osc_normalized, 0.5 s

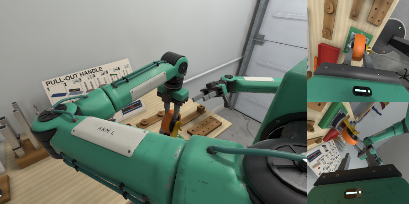R 454 -142 175, 3 100 0, -85 2 53, 50. L 468 19 168, 0 0 -100, -99 -16 1, 32. Base. Camera 103 403 598, 64 -51 -58, -64 -77 -2

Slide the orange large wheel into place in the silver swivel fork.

[0.000, 0.000, 0.000, 0.000, 0.000, 0.000, 0.08, -0.032, -0.009, 0.001, -0.004, -0.005, -0.273, 1.00, 0.000, 0.000, 0.000]
